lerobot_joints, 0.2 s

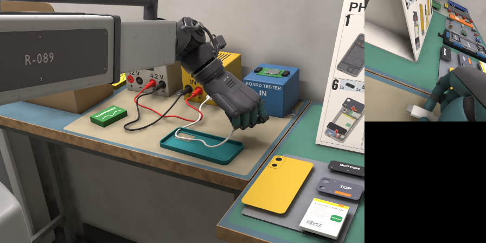R joints -3 75 165 -39 -76 120, 709 -84 31, 23 -3 -97, -21 -98 -2, 0, tips 18 36 104, 20 58 104, 7 33 72, -8 28 66, -17 31 58. Torso joints 715. Base. Camera -91 -433 505, 75 48 -46, 50 -86 -8
{"j1.pos": -3.0, "j2.pos": 74.7, "j3.pos": 165.4, "j4.pos": -39.0, "j5.pos": -76.2, "j6.pos": 119.7, "grip.pos": 0, "thumb_x.pos": 18.1, "thumb_y.pos": 36.1, "thumb_z.pos": 103.7, "index_x.pos": 19.8, "index_y.pos": 58.5, "index_z.pos": 103.7, "middle_x.pos": 6.6, "middle_y.pos": 32.6, "middle_z.pos": 71.7, "ring_x.pos": -7.8, "ring_y.pos": 28.5, "ring_z.pos": 65.8, "little_x.pos": -16.9, "little_y.pos": 30.7, "little_z.pos": 57.8, "t1.pos": 715.0, "forward.pos": 0.0, "left.pos": 0.0, "turn_left.pos": 0.0}

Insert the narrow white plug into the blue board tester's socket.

{"j1.pos": -2.5, "j2.pos": 75.8, "j3.pos": 158.9, "j4.pos": -38.4, "j5.pos": -69.2, "j6.pos": 117.9, "grip.pos": 0, "thumb_x.pos": 18.2, "thumb_y.pos": 41.0, "thumb_z.pos": 100.8, "index_x.pos": 20.8, "index_y.pos": 50.9, "index_z.pos": 99.1, "middle_x.pos": 6.6, "middle_y.pos": 32.6, "middle_z.pos": 69.7, "ring_x.pos": -8.0, "ring_y.pos": 28.3, "ring_z.pos": 64.0, "little_x.pos": -15.9, "little_y.pos": 30.7, "little_z.pos": 57.3, "t1.pos": 715.0, "forward.pos": 0.1, "left.pos": 0.0, "turn_left.pos": 0.0}
